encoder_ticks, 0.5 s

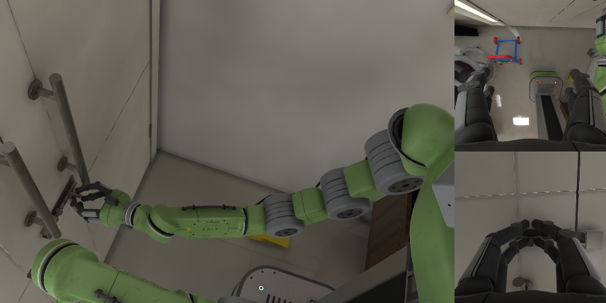R joints -23 18 14 63 121 44 130, 759 -29 836, 94 -9 -34, 9 100 0, 2, tips 18 -8 147, 18 10 147, -18 15 147, -18 -11 147. L joints 4 28 83 7 108 161 -166, 592 232 1012, 0 0 -100, 0 -100 0, 126, tips 18 74 147, 18 -74 147, -18 -74 147, -18 74 147. Torso joints 626. Camera 409 356 1939, 2 -52 -85, -95 -29 15
1783,2257,2204,2770,3426,2545,3525,2,18,-8,147,18,10,147,-18,15,147,-18,-11,147,2091,2364,2993,2124,3278,3884,163,126,18,74,147,18,-74,147,-18,-74,147,-18,74,147,626

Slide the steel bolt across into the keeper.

1767,2272,2196,2758,3404,2555,3545,0,18,-3,145,18,3,145,-18,7,145,-18,-3,145,2093,2365,2992,2124,3279,3884,162,126,18,74,147,18,-74,147,-18,-74,147,-18,74,147,626
